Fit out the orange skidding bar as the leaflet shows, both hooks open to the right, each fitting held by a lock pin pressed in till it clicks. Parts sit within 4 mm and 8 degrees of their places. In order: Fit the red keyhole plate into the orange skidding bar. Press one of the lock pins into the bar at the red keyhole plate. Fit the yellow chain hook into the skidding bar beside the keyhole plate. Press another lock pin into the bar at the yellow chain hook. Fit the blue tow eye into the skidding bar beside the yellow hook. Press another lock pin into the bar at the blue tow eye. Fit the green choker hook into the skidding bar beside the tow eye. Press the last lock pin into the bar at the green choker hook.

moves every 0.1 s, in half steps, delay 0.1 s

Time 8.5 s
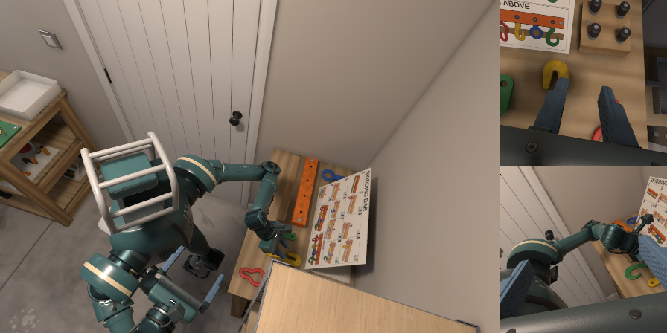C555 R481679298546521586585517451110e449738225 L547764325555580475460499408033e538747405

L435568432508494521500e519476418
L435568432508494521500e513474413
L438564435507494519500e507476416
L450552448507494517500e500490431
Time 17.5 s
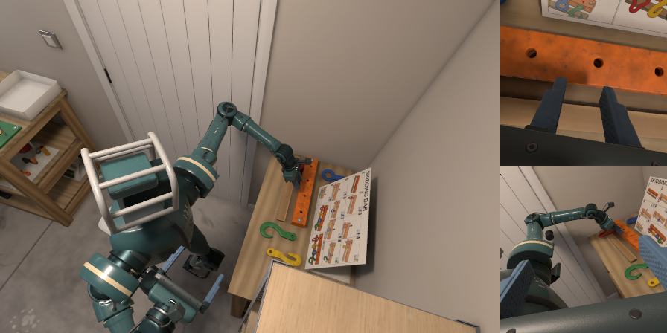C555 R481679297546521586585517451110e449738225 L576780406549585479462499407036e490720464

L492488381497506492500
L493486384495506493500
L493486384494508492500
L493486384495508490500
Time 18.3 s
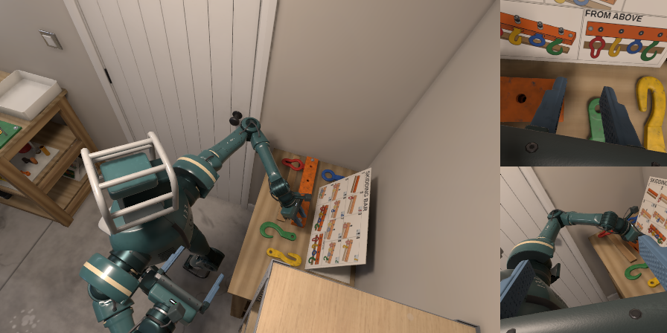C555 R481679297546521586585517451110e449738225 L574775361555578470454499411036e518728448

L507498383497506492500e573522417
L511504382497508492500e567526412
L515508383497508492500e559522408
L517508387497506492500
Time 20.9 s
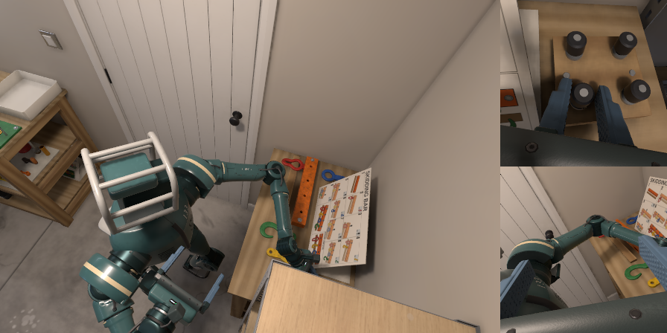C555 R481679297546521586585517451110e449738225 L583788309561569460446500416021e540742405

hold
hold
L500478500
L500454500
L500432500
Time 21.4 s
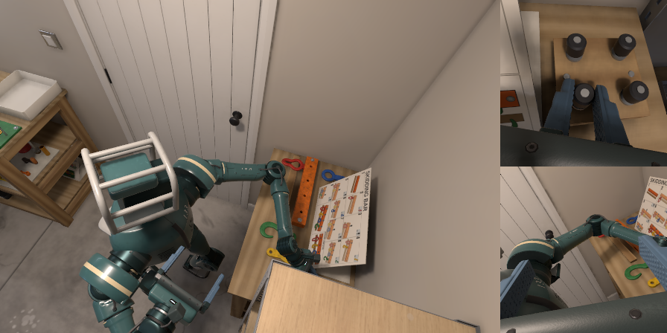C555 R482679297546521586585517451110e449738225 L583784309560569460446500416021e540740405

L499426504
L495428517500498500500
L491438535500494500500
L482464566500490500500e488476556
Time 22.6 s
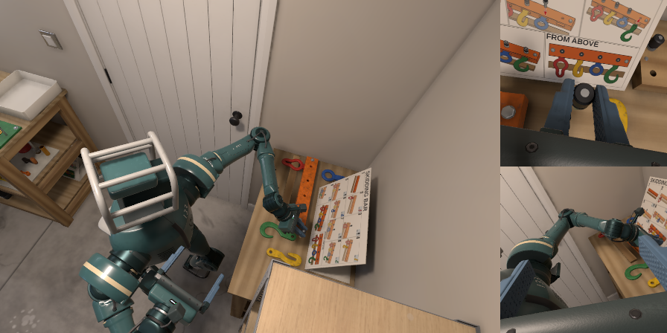C555 R481679297546521586585517451110e449738225 L572770357568569475466500406021e520729445

L507506616500482500500
L516506615501482498500
L519504615501484498500
L522504618500482500500
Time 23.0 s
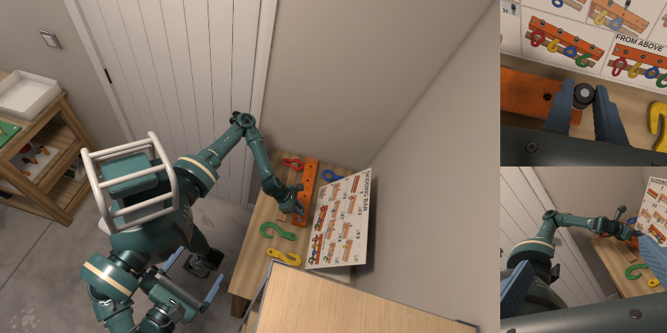C555 R481679297546521586585517451110e449738225 L575771381571569484478500403021e504723458

L522506615500482500500e431482536
L522506615502482501500e434486530
L522504615500482500500e440486522
L519504615500482500500e444484518
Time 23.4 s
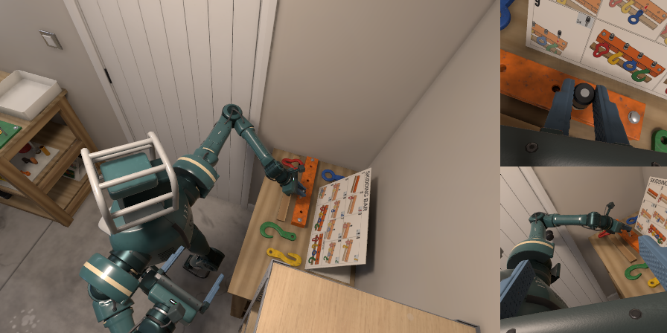C555 R481679297546521586585517451110e449738225 L580772408572569494492500400021e490719464

L520504613500482500500
L520504616502482501500
L522504615501482498500
L519504612501484498500
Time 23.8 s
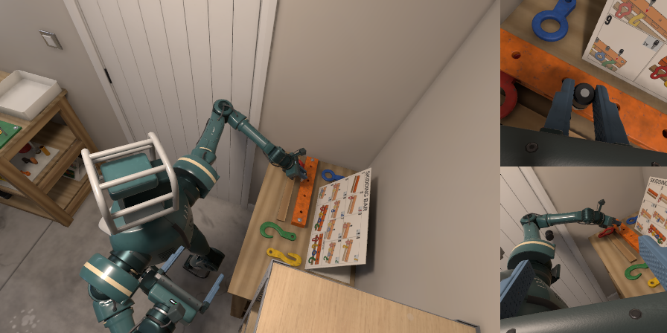C555 R481679297546521586585517451110e449738225 L584773432572569503505500400021e482716466

L517504608500484500500
L514502587500486500500
L511502560500490500500
L505500531
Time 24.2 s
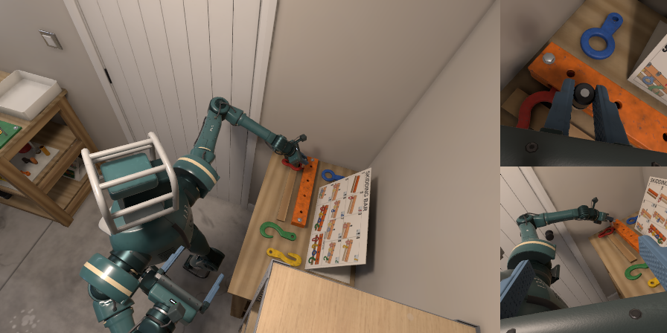C555 R481679298546521586585517451110e449738225 L587774447572569509512500401021e479714466

L501500511
hold
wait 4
L500498497
hold
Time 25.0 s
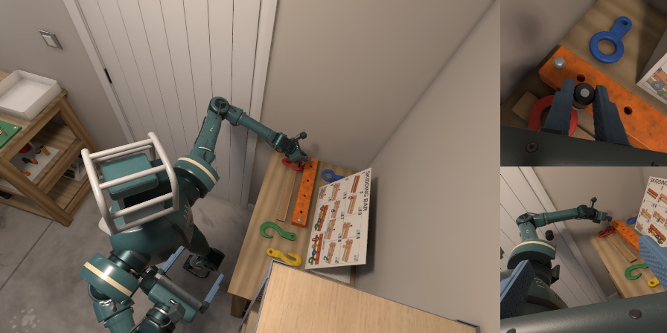C555 R481679297546521586585517451110e449738225 L587774449572569509513500401021e479714466

hold
hold
L523502501
L544506504
L558512506
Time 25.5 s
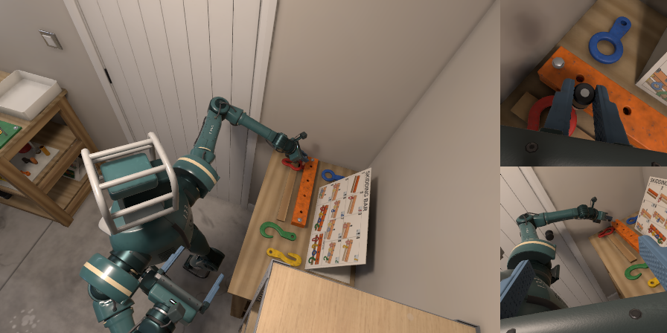C555 R481679297546521586585517451110e449738225 L590774449572569509513500401021e483716465

L556518506
L536524505
L514532502
L502534501
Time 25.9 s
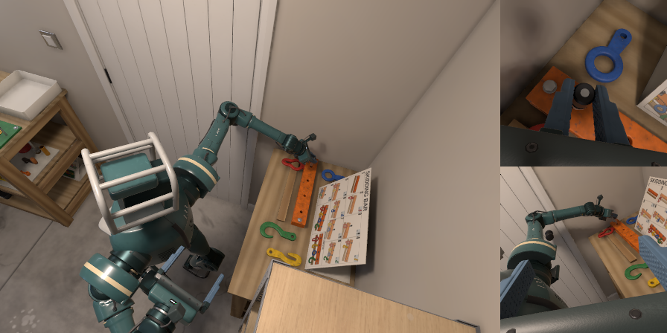C555 R482679297546521586585517451110e449738225 L599779450572569509513500401021e491718464

L497532500
L497522497
hold
hold
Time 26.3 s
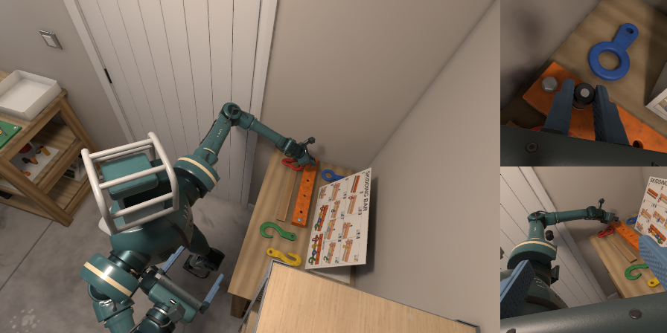C555 R481679297546521586585517451110e449738225 L600783450572568510513500401021e492719463

hold
L500512497
L500522497
L501530498
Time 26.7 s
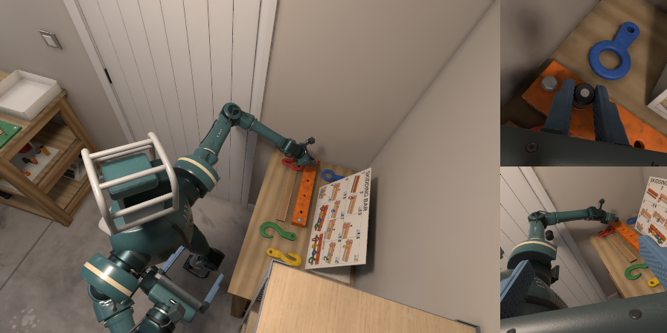C555 R481679297546521586585517451110e449738225 L600785450572569510513500401021e493719463

L501534498
L501540498
L500534497
L500524497
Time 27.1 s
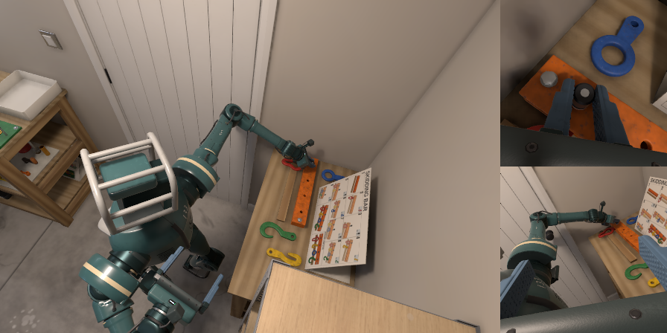C555 R481679297546520586585517451110e449738225 L600788450572568510513500401021e494720462

L500522497
L500514497
L498506496
L498500496
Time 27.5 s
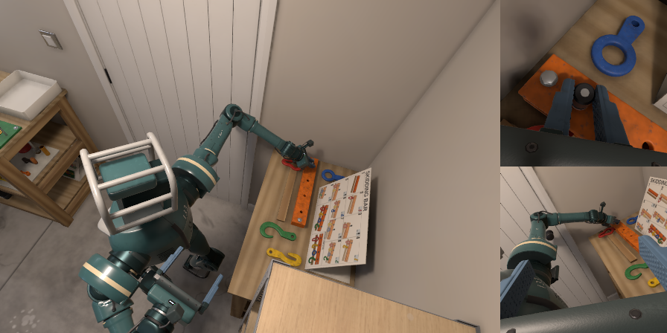C555 R481679297546520586585517451110e449738225 L600788450573568510513500401021e494720463

L497494497
hold
hold
hold
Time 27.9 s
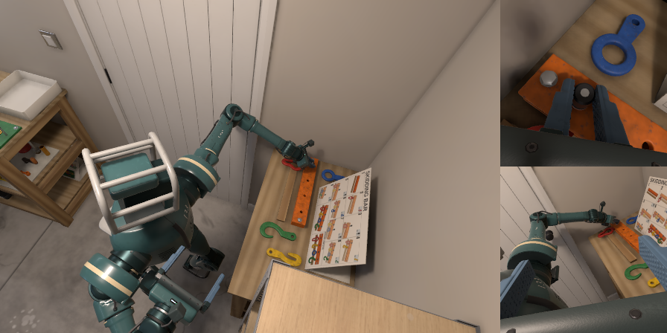C555 R482679298546521586585517451110e449738225 L600788450572569510513500401021e494720463

L497494497499500502514
hold
hold
L500500500500500500500
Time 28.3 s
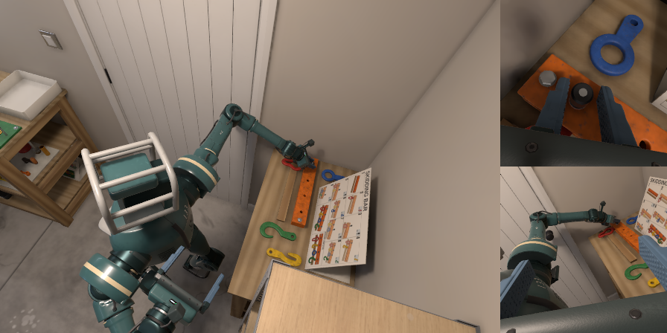C555 R481679297546521586585517451110e449738225 L599788450572569509513500401035e493719463

L496490499
L487468499
L476458482500504500505e472494510
L467466447500510503500
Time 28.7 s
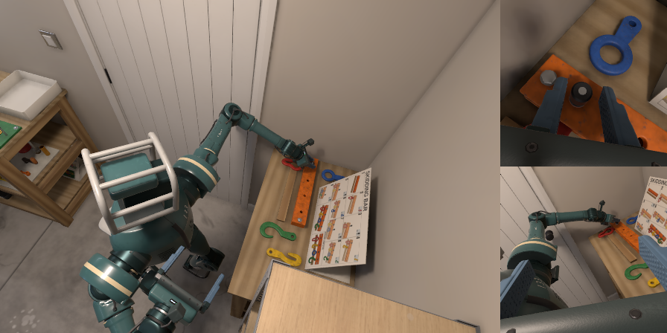C555 R481679297546521586585517451110e449738225 L597783449572569509512500401039e490718464

L462480413500516503500
L461494399502518504500
L463502393502520504500
L464506389502522504500
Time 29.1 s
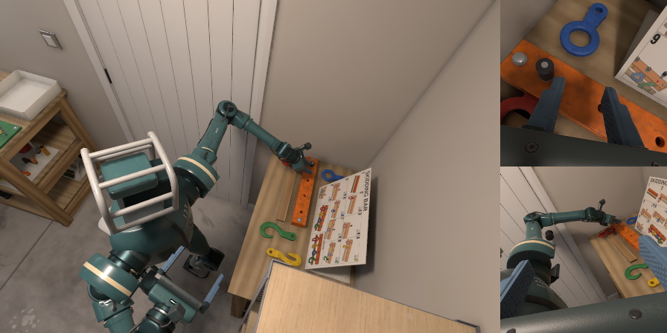C555 R481679297546521586585517451110e449738225 L590780432571571502502501400040e488718464

L464504389500522503500
L463504388500522503500
L464504389500522506500
L464504389500522506500
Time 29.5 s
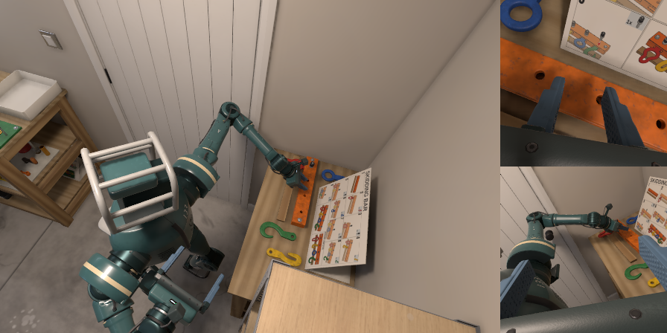C555 R481679297546521586585517451110e449738225 L582781409569572491486502401040e493719463

L463504388500522506500
L462504389502522504500
L462504389502522504500
L463504390500522503500
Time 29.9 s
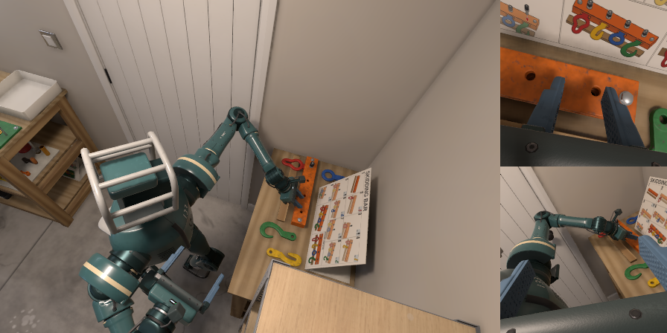C555 R481679297546521586585517451110e449738225 L574781386564575482470502404040e504723458

L463504390499522504500
L462504389500522503500
L463502388502522504500e570524442
L462502389502522504500
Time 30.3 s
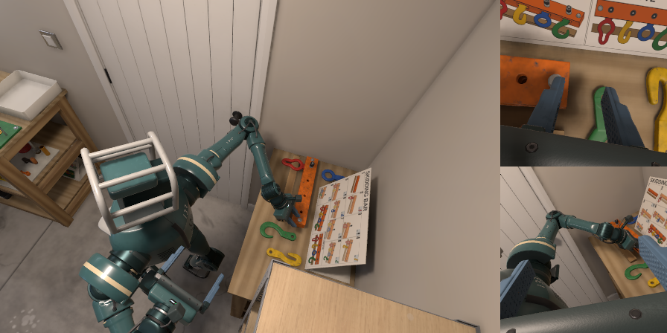C555 R481679298546521586585517451110e449738225 L567782363559576472456501410040e517729448

L463502390500522503500
L462504392500522506500
L467502404502518504500
L473502428500514503500
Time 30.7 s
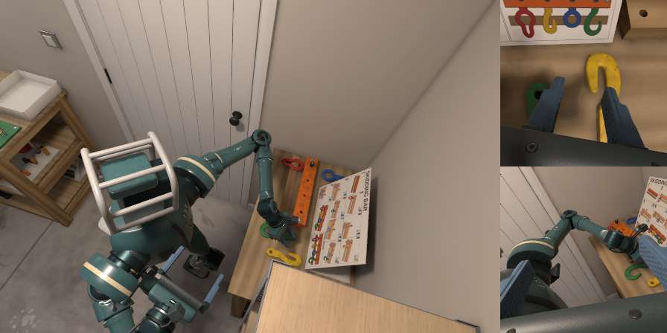C555 R481679297546521586585517451110e449738225 L558783338550579464441501419040e529734433

L484502457499508502500
L493500483
L498500496500502500500
hold
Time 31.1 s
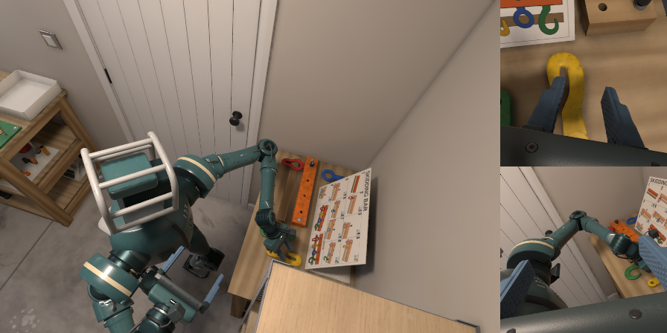C555 R481679297546521586585517451110e449738225 L556783333549579462439500421040e532735429

hold
L499506502505500507500
L497512503512502516500e510486485
L496516502518504521500
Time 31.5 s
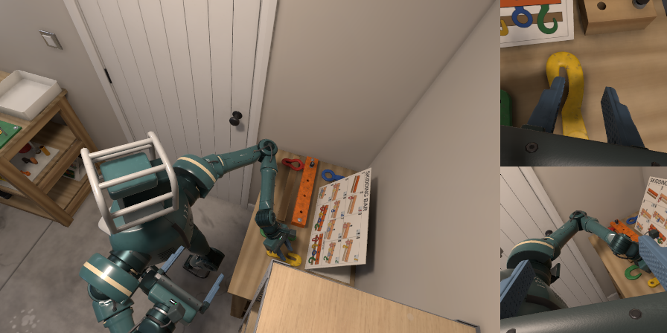C555 R481679298546521586585517451110e449738225 L556784333546581464438500422040e533734428

L495518503523504525500
L493520505523504528500
L493520505523504528500
L492520506523504528500
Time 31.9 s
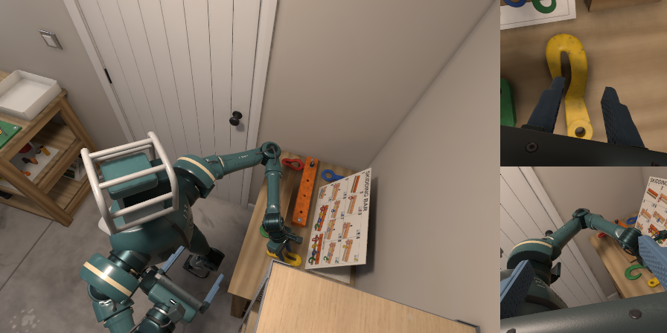C555 R481679297546521586585517451110e449738225 L555788334529593476436500423040e536733421

L492518506524504527500
L493518505524504527500
L493520505523504525500
L493526505518502521500
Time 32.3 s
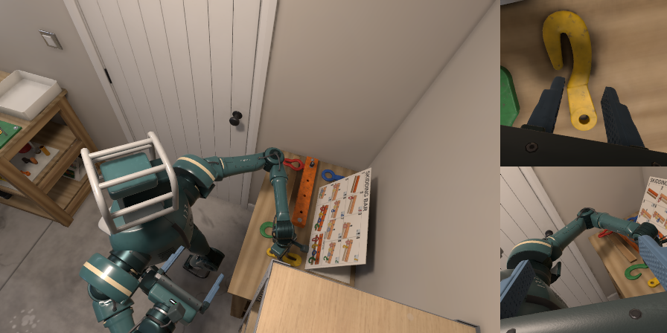C555 R481679297546521586585517451110e449738225 L553792335507600494433500426040e539733413

L496532505512502516500
L497538503
L500538500502500501500
L500532500
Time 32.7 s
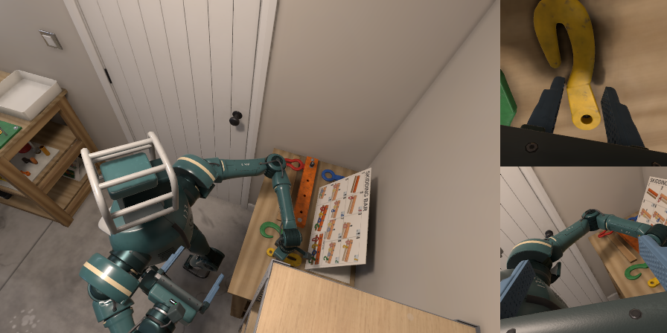C555 R481679297546521586585517451110e449738225 L552798336500600500432500427040e540736409

L501522498
L498512496
L496504489
L505502483
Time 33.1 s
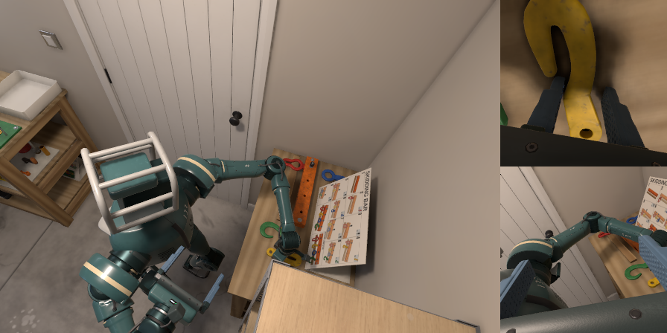C555 R481679298546521586585517451110e449738225 L552802335500600500432500426039e540738408

L516502479
L524502479500494500500
L526502480500488500485
L521502492498490499500
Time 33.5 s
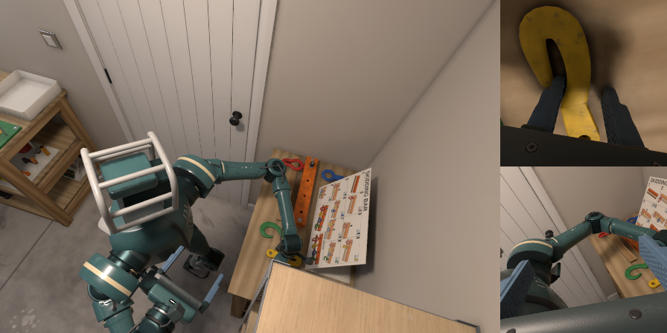C555 R481679298546521586585517451110e449738225 L555802331499600500434500425039e540738404

L514504502498494499465
L508506507
hold
L505508504501498498500
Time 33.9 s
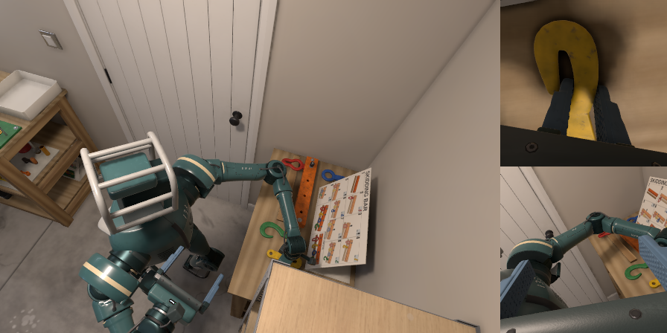C555 R481679297546520586585517451110e449738224 L557802331500600500437499422023e540738404

hold
hold
hold
hold
Le493528505
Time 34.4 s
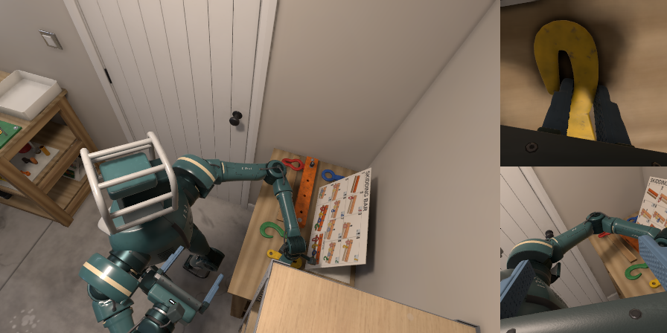C555 R481679297546521586585517451110e449738225 L558802331500600500438500422023e540738404

Le488548505
Le485556502
Le483556498
Le481556497
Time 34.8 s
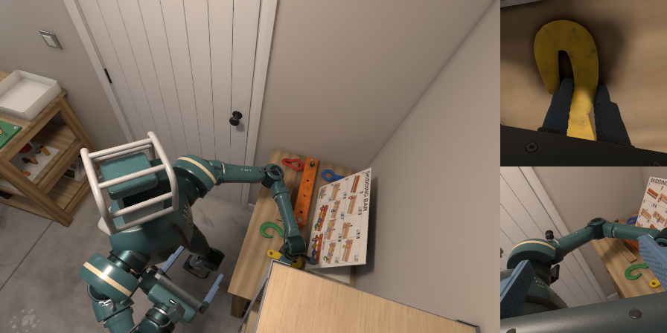C555 R481679297546521586585517451110e449738225 L558802331500600500438500422023e538748404

Le480554496
L502508504e478554491
Le475554489
Le475552486
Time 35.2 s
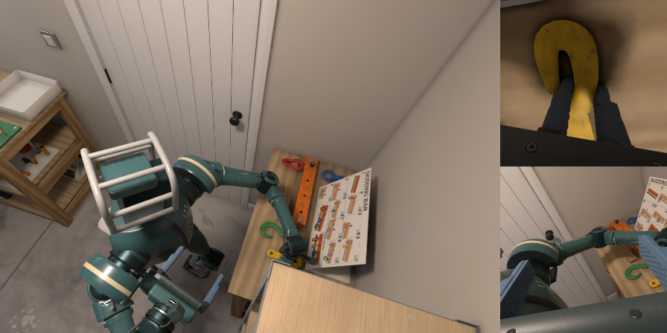C555 R481679297546521586585517451110e449738225 L558802331500600499438500422023e534759402

L502506504e476548485
L500488506e489520491
L502464507500496500500e509484502
L504444517500484500500e521458518
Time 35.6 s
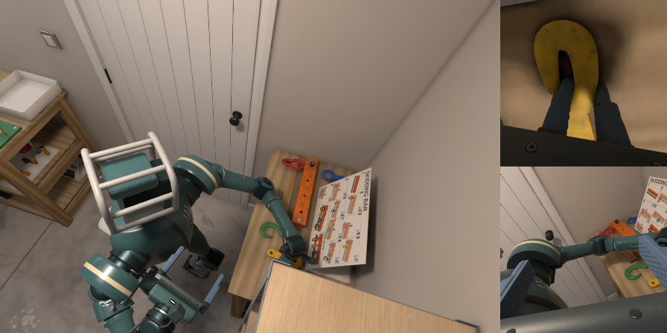C555 R482679297546521586585517451110e449738225 L558800332500600500438500421023e532763400

L502438528500470500500e520450531
L504452544500454500500e510464540
L506468556500440500500
L507478565500432500500
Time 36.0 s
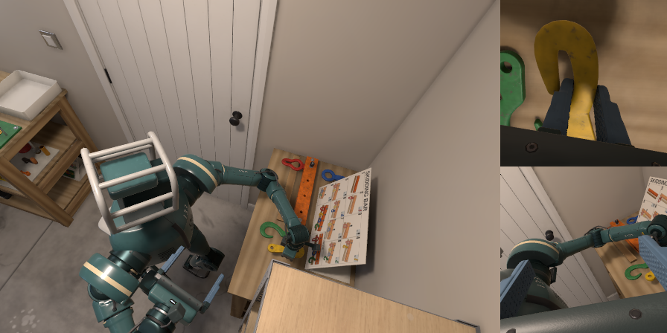C555 R481679297546521586585517451110e449738225 L559790340500600500465500406023e534756408

L507478568500426500500
L509478569500424500500
L509478569500426500500
L507478570502426501500
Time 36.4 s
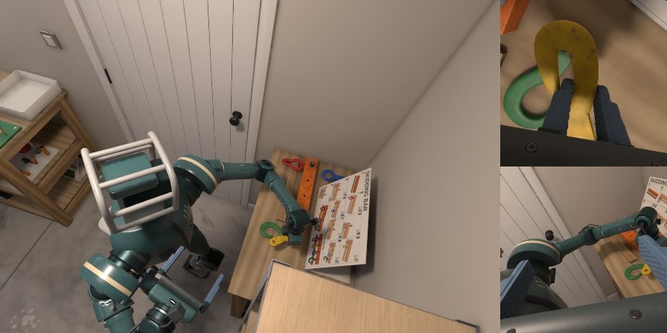C555 R482679297546521586585517451110e449738225 L561786354501600499518499402023e530755419

L506480569502426501500
L507482568500424500500
L509482569500424500500
L507486570500426500500
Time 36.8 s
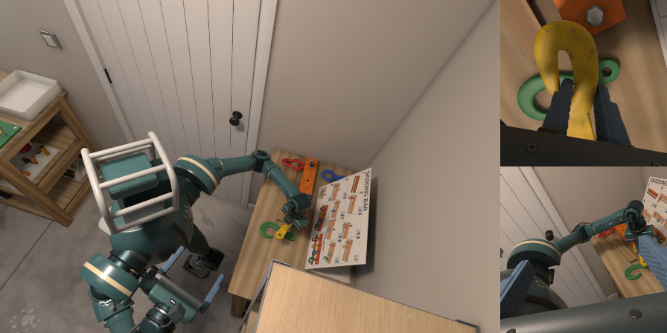C555 R482679297546521586585517451110e449738225 L562782370500600500571499430023e526752430

L507488570500426500500
L506490569500424500500
L509492569500426500500
L507494570500426500500
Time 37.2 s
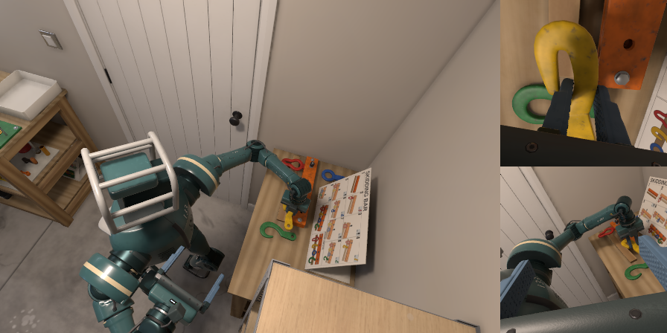C555 R482679297546521586585517451110e449738225 L564781383501600500595499470023e520747441

L507496570500426500500
L506496569500426500500
L509498569502424501500
L509498569500424500500
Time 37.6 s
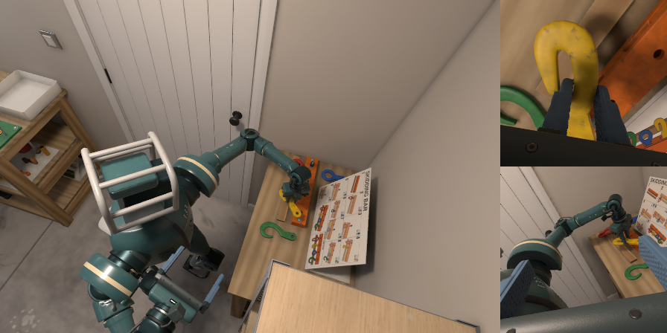C555 R482679297546521586585517451110e449738225 L565781397500600500597500524023e513738450

L509498566500428500500
L503496548500450500500
L502496525500474500500
L501496511500486500500
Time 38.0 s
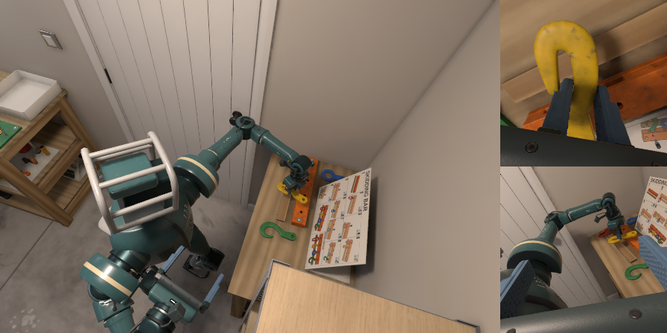C555 R481679298546521586585517451110e449738225 L567781408500600500581500558023e508728455

L501496508500488500500
L501498511500490500500
L497498521500488500500
L496498526499486502500e489402501
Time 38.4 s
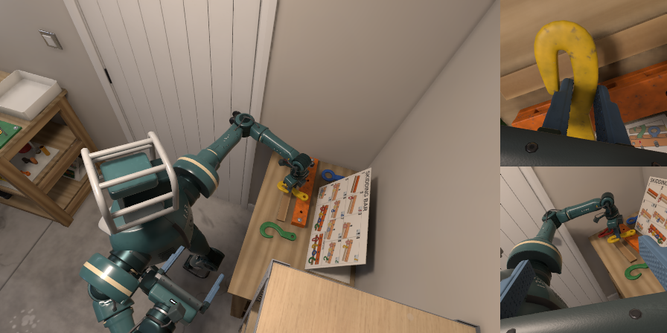C555 R482679298546521586585517451110e449738225 L567782410500600500576500565023e507723456

L502494510498490499500e504360477
L505496494500492500500e517366459
L505494494500492500500e514402459
L502496507498488499500e505430467
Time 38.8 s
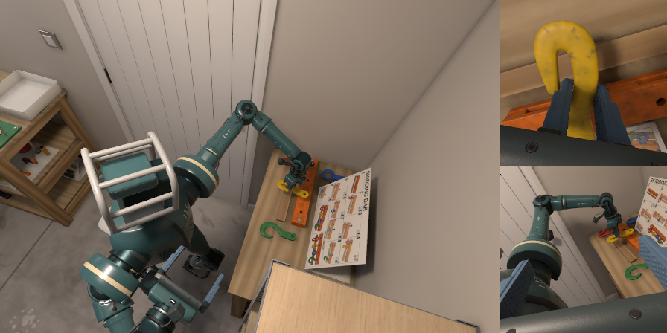C555 R482679297546521586585517451110e449738224 L567782412500600500570500571023e509699450

L501496517498484499500e502434464
L501496517500480500500e505444464
L502496513e501464477
hold
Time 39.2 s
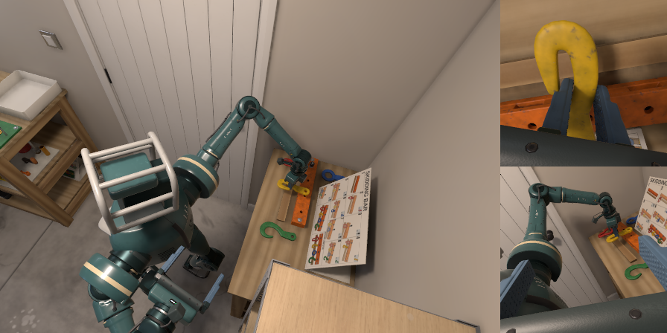C555 R482679297546521586585517451110e449738224 L567781415500600500562500578023e509688444

hold
hold
hold
L500498503500498500500
L494506522
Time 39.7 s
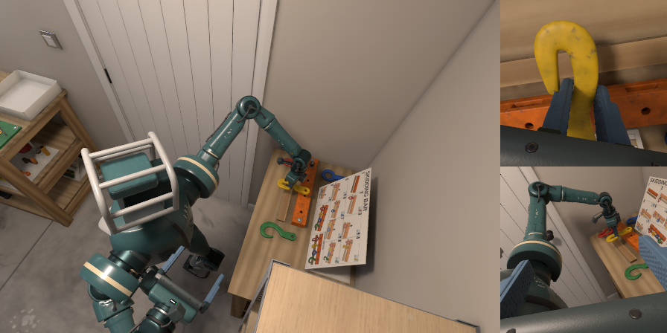C555 R482679297546521586585517451110e449738224 L567782415500600500562500578023e509688444

L489516546
L482526572498498499500
L479534591500496500500
L478542595500494500500
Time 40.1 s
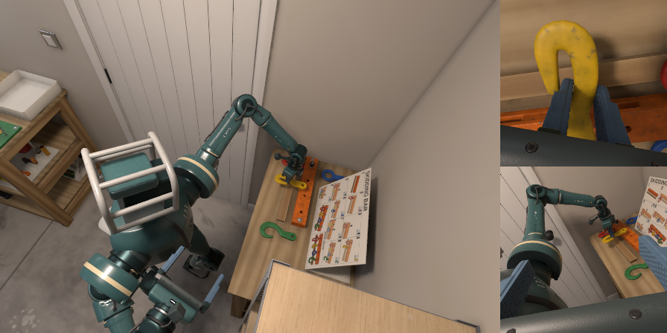C555 R481679298546521586585517451110e449738224 L564787429500600500561500579023e504690449

L481548585
L488548553502498501500
L499544523
L520526499
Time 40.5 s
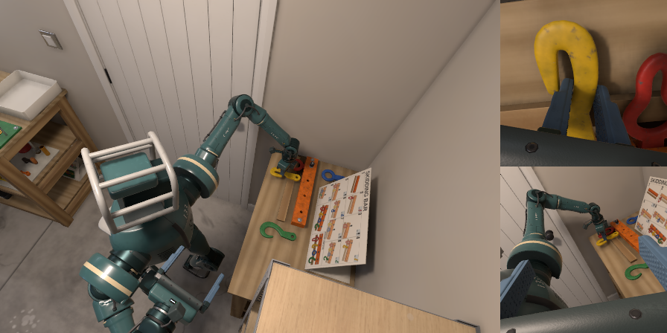C555 R482679298546521586585517451110e449738224 L562798441499600500559500581023e504696452

L539508489
L551498484
L554500481
L553500482
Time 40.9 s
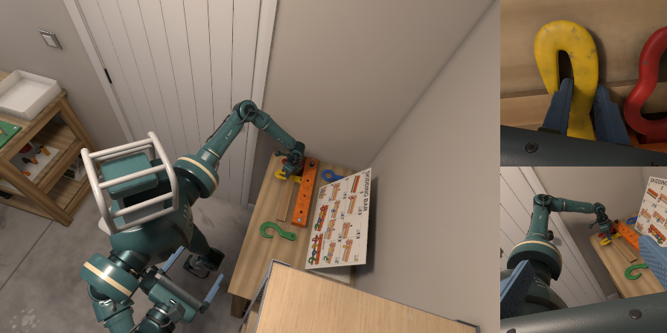C555 R481679297546521586585517451110e449738224 L571799438499600500559500581023e509705452

L544502486e518554500
L527502494500498497500e509536502
Le502512501
L510502498
